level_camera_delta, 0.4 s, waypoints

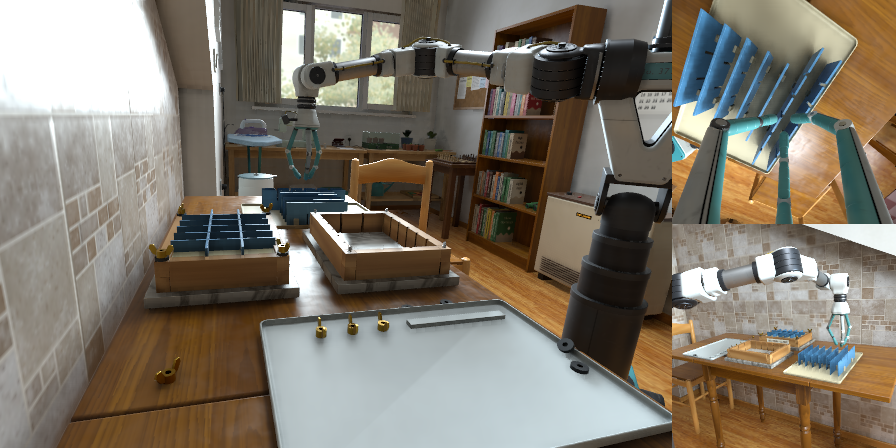R -91 173 1224, 0 100 0, -27 0 96, 24, tips 0 -18 200, 16 9 200, -16 9 200. Base. Camera 288, 1 26 97, 100 -5 0

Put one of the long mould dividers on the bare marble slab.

R503553500500500501501t500500500i500500500m500500500 B500500500
